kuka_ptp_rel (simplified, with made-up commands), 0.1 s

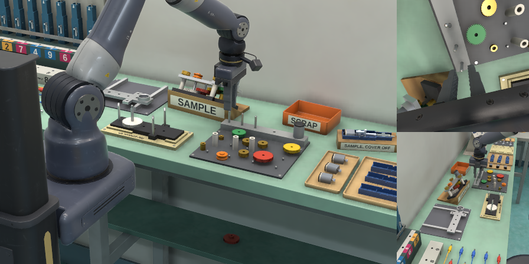R joints 23 42 80 0 57 66, 514 -191 76, 1 0 -100, -100 0 -1, 21. Torso joints 561. Base. Camera -1055 -851 782, 82 39 -42, 44 -90 1

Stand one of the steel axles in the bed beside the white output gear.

PTP_REL {A1 0.02, A2 0.10, A3 -0.12, A4 0.00, A5 0.02, A6 -0.02}
